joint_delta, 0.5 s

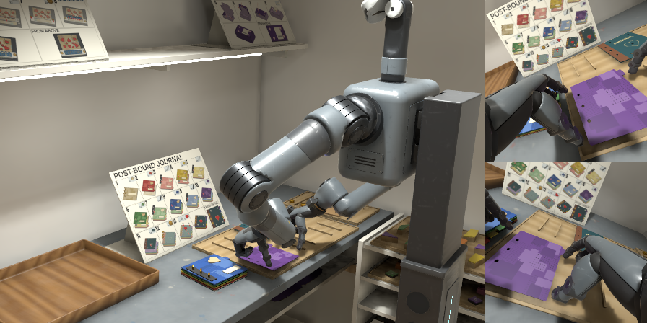R joints 7 46 -74 119 -22 -64 107, 362 -53 46, 5 27 -96, 98 -19 0, 45, tips 17 4 124, 27 88 125, 6 44 75, -13 40 67. L joints 29 65 -92 121 -17 -49 119, 384 119 45, -1 -25 -97, -100 -4 2, 63, tips 17 7 124, 28 -100 125, 6 -44 75, -13 -40 66. Torso joints 778. Base. Camera -516 1480 806, 55 -79 -27, -82 -58 3

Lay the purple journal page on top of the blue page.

R503482497448496534509499t500500500i500500500m500501500r500499499 L504467489447492520514499t500500500i500498499m500500500r500500499 B500500500
